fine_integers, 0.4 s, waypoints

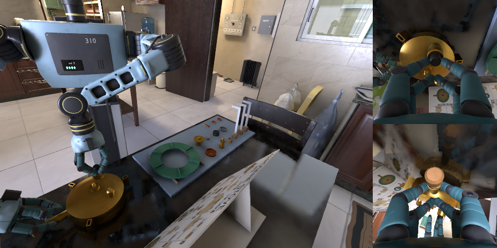R 495 -131 818, -5 78 -63, -88 -33 -34, 15, tips 18 -16 130, 19 14 130, -19 5 131, -19 -5 131. L 424 -8 886, 17 5 -98, -24 97 1, 17, tips 18 17 131, 19 -16 131, -19 -7 128, -19 6 128. Base. Camera 892 78 1302, -78 37 -51, 40 92 5
49457,-13137,81792,-20119,11694,6240,1451,1801,-1644,13013,1857,1427,12993,-1857,513,13075,-1857,-516,13080,42415,-833,88626,-3582,29412,434,1747,1844,1743,13123,1857,-1624,13096,-1857,-749,12818,-1857,633,12810,0,0,0

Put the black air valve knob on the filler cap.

49462,-13150,81808,-20138,11697,6238,0,1764,-343,12513,2157,-670,11994,-1857,-1657,11850,-1857,1658,11857,42293,-435,88569,-6356,28922,630,2745,1844,2270,13129,1857,-2143,13101,-1857,-1469,12868,-1857,1404,12860,-7,-10,-2
